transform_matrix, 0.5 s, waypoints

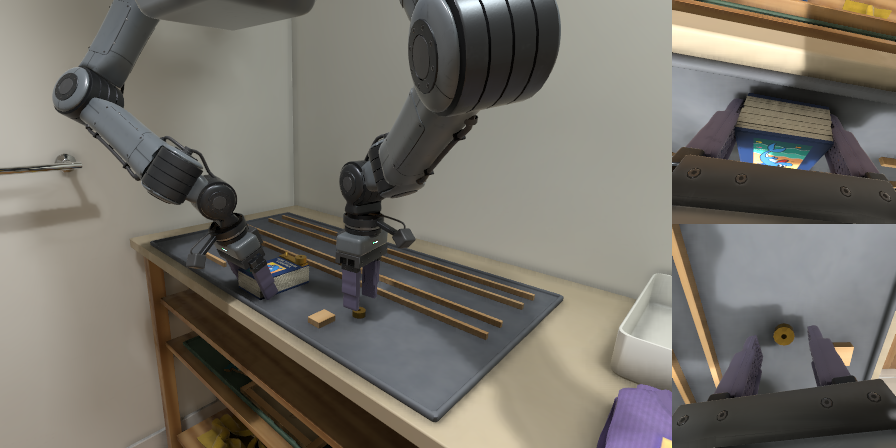R 123 -203 45, 0 0 -100, -99 -16 0, 51. L 44 11 23, 39 -1 -92, 2 100 0, 84. Base. Camera -378 -634 372, 68 68 -28, 71 -71 1
right matrix: 0.163 -0.987 -0.003 0.123 -0.987 -0.163 0.002 -0.203 -0.002 0.003 -1.000 0.045; gripper: 0.051
left matrix: -0.921 0.020 0.390 0.044 0.017 1.000 -0.011 0.011 -0.390 -0.003 -0.921 0.023; gripper: 0.084
base: 0.000 0.000 0.000

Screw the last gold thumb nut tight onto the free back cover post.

right matrix: 0.161 -0.987 -0.003 0.123 -0.987 -0.161 0.003 -0.200 -0.004 0.002 -1.000 0.018; gripper: 0.038
left matrix: -0.921 0.019 0.390 0.044 0.017 1.000 -0.010 0.011 -0.390 -0.003 -0.921 0.023; gripper: 0.071
